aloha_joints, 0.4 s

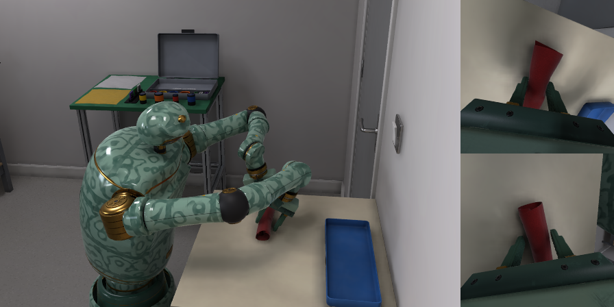R joints 120 -3 -101 65 -93 118 112, 497 52 27, -43 -3 -90, -90 -8 43, 53. L joints 121 47 -93 133 117 -108 36, 480 170 27, 28 3 -96, 96 8 28, 36. Torso joints 133. Base. Camera 742 -1263 933, -24 87 -44, 97 25 -3
[2.107, 0.819, -1.626, 2.324, 2.041, -1.883, 0.622, 0.33, 2.098, -0.061, -1.762, 1.137, -1.624, 2.059, 1.957, 0.48, 0.133, 0.000, 0.000, 0.000]

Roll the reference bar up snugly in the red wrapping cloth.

[2.099, 0.825, -1.624, 2.332, 2.017, -1.876, 0.625, 0.25, 2.094, -0.063, -1.766, 1.133, -1.622, 2.061, 1.953, 0.48, 0.133, 0.000, 0.000, 0.000]
